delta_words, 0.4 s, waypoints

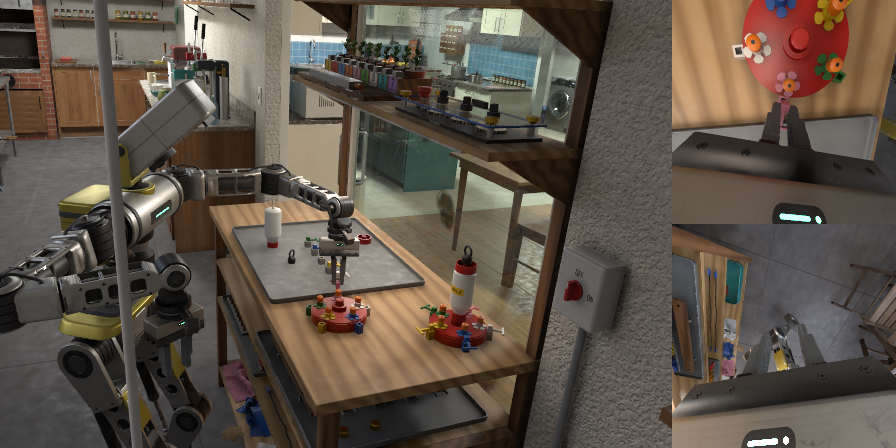R -289 695 1008, 0 100 0, -63 0 -78, 37. L 42 721 1491, 1 98 -21, -100 0 -6, 11. Base. Camera 796, 2 35 94, 100 -5 0

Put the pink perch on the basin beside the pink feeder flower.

L right 1 down 10 away 1 tipaway 0 close 11 B500500500
